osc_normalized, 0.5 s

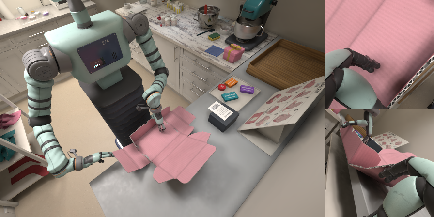R 336 -254 937, 14 49 -86, 40 76 51, 81, tips 13 -6 104, 18 86 105, 3 88 105. L 339 56 933, -38 -1 -93, -93 4 37, 81, tips 13 6 103, 18 -88 105, 3 -92 104. Base. Camera 748 -173 1676, -50 35 -79, 64 76 -7

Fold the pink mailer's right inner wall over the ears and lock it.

[0.116, 0.111, 0.193, -0.157, 0.445, -0.292, -1.00, -0.006, 0.004, -0.002, 0.000, 0.005, 0.001, 0.006, -0.008, 0.008, 0.000, 0.000, 0.000, 0.000, 0.000, 0.000, -1.00, 0.000, 0.000, 0.000, 0.000, 0.000, 0.000, 0.000, 0.017, 0.013, 0.000, 0.000, 0.000]
